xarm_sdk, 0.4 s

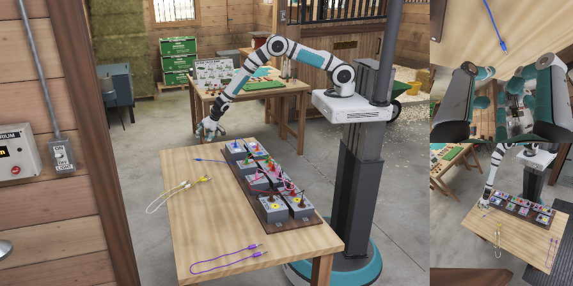R 777 -116 140, 46 -23 -86, 88 -2 48, 46, tips 0 -31 146, 26 -9 108, 18 25 147, -18 25 146, -26 -8 109. Base. Camera 711 1590 891, 0 -91 -42, -100 2 -5
arm.set_servo_cartesian([776.7, -116.4, 140.4, 151.0, 11.2, 82.3])
arm.set_gripper_position(245)
arm.move_thumb(0.0, -31.1, 146.3)
arm.move_index(25.6, -8.6, 108.0)
arm.move_middle(17.8, 24.6, 146.8)
arm.move_ring(-18.1, 24.9, 146.2)
arm.move_little(-26.0, -8.3, 108.6)
base.move(0.0, 0.0, 0.0)

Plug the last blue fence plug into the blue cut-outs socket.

arm.set_servo_cartesian([794.7, -108.1, 60.3, 147.6, 0.4, 72.6])
arm.move_thumb(0.0, -31.4, 146.2)
arm.move_index(25.7, -8.6, 108.0)
arm.move_middle(17.5, 24.9, 146.8)
arm.move_ring(-18.1, 25.0, 146.2)
arm.move_little(-26.4, -8.8, 108.8)
